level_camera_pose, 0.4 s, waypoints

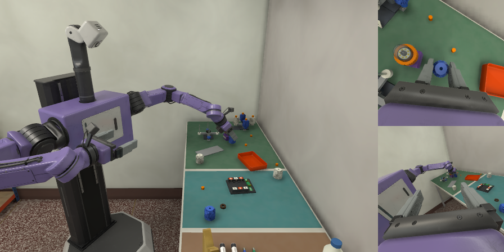R -228 360 747, 49 7 87, 86 12 -50, 94. L 241 611 1287, 56 80 21, 36 0 -93, 38. Camera 667, -1 39 92, 100 1 0
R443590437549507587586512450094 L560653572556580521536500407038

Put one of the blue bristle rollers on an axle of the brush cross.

L554630580555581521536500407000
